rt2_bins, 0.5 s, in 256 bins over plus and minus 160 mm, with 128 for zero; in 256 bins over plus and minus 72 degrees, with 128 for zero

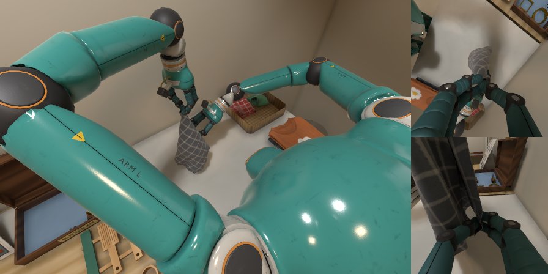R 462 82 947, -1 90 -44, 100 1 0, 0, tips 0 -6 146, 12 4 147, -12 5 148. L 419 105 1134, 0 0 -100, 86 51 0, 0, tips 0 7 145, 12 -3 146, -12 -2 147. Base. Camera 1 254 1545, 55 -27 -79, -53 -85 -8

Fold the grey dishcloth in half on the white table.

0 127 127 129 127 128 128 255 128 128 128 128 128 128 128 128 128 127 130 128 128 128 122 255 128 128 128 128 128 128 128 128 128 128 128 128
